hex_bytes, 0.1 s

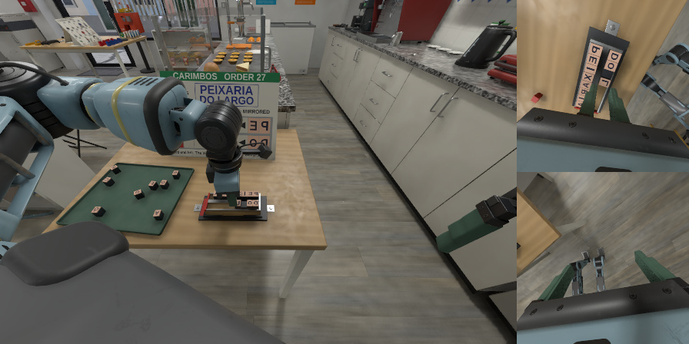R 308 229 71, 0 100 0, 91 0 -41, 110. L -66 366 270, 0 100 1, 8 1 -100, 22. Base. Camera 444, 0 71 70, 100 0 0

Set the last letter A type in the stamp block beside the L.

80080080080080080000078A7ED7FA8007FB61EBA0800800800
